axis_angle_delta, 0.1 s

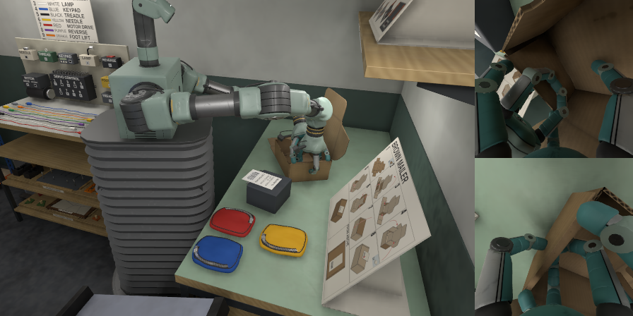R 584 -52 42, -1 -1 -100, -13 99 -1, 4, tips 0 -19 133, 5 2 132, -5 2 132. L 580 -30 67, 10 -69 -72, -9 71 -69, 131, tips 0 72 147, 65 -39 146, -63 -38 147. Base. Camera 304 -1028 645, 1 87 -49, 100 -1 1

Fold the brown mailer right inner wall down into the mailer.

right position: 0.1 -0.2 -0.2; rotation: -0.96 0.18 -0.21 0.4; gripper: 1.2; thumb: 0.0 1.8 -1.4; index: -2.2 -1.2 -2.3; middle: 2.2 -1.2 -2.2
left position: -0.1 -0.2 -1.2; rotation: 0.94 0.34 -0.08 1.6; gripper: 12.8; thumb: 0.0 -0.1 0.0; index: -0.6 0.4 0.1; middle: -0.3 0.2 -0.4
base: 0.0 0.0 0.0
